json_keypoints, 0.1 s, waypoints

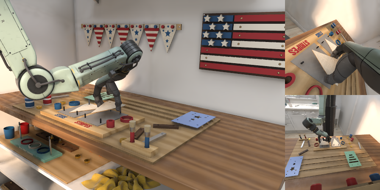R 507 155 75, 13 9 -99, -45 89 2, 80, tips 19 6 148, 31 101 150, 8 108 150, -13 49 73. Base. Camera 159 -825 380, 45 86 -24, 89 -45 2
{"arm": {"points": [491.6, 144.4, 193.6, 529.3, 110.3, 74.0, 484.3, 199.0, 75.9], "thumb": [19.2, 5.6, 148.4], "index": [30.7, 100.7, 149.9], "middle": [8.4, 107.7, 150.1], "ring": [-13.3, 49.4, 73.5]}, "base": [0.0, 0.0, 0.000]}

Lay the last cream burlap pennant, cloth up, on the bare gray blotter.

{"arm": {"points": [493.4, 145.0, 187.4, 527.9, 117.0, 68.0, 489.3, 193.4, 69.7], "thumb": [18.8, 10.3, 148.5], "index": [30.6, 99.9, 149.9], "middle": [8.4, 104.6, 149.3], "ring": [-13.3, 49.4, 73.4]}}
